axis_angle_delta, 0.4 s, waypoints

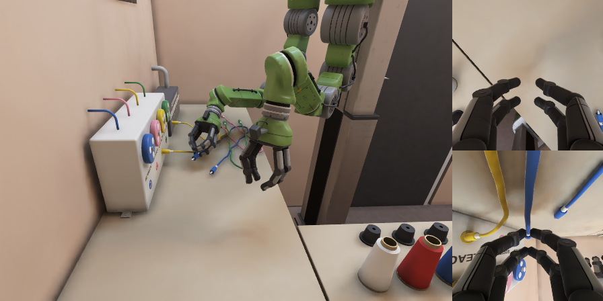R 540 251 68, 36 77 -52, -91 42 0, 3, tips 18 -8 146, 18 11 146, -18 6 148, -18 -5 148. L 381 544 137, 16 20 -97, 73 -68 -1, 24, tips 18 20 146, 18 -20 147, -18 -20 147, -18 20 146. Base. Camera 507 1031 474, -8 -88 -47, -100 8 2

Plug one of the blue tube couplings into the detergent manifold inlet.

right position: 0.1 -0.7 2.2; rotation: -0.02 0.06 -1.00 1.0; gripper: 0.0; thumb: 0.0 1.0 -0.4; index: 0.0 -1.5 -0.6; middle: 0.0 -1.8 -0.9; ring: 0.0 1.8 -0.9
left position: 0.0 0.0 0.0; gripper: 2.4; thumb: 0.0 0.0 0.0; index: 0.0 0.0 0.0; middle: 0.0 0.0 0.0; ring: 0.0 0.1 0.0
base: 0.0 0.0 0.0
